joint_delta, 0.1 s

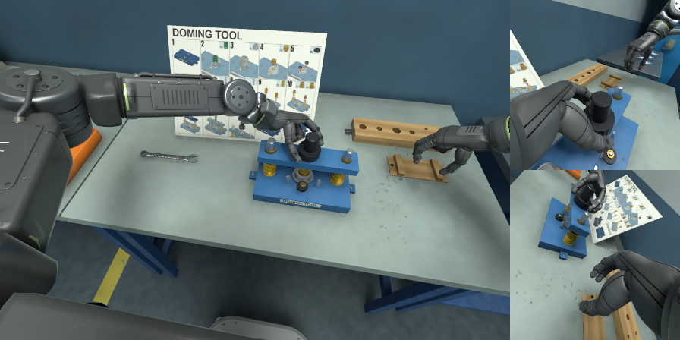R joints 102 72 -112 96 118 -50 -45, 512 -316 133, 0 0 -100, 54 84 0, 40, tips 12 13 105, 20 65 105, 5 66 105, -8 34 56, -18 33 50. L joints 87 32 -103 91 127 -27 11, 509 -48 136, -43 -56 -71, -79 61 0, 59, tips 12 -3 104, 20 -75 105, 5 -75 105, -8 -34 55, -18 -33 50. Torso joints 720. Base. Head 9 53. Camera 127 11 551, 59 10 -80, 16 -99 0

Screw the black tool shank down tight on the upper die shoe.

R500500500500500500500501t500500500i500500500m500500500r500500500l499500499 L499500501500501500499495t500496500i500503500m500503500r500500499l500500500 B500500500
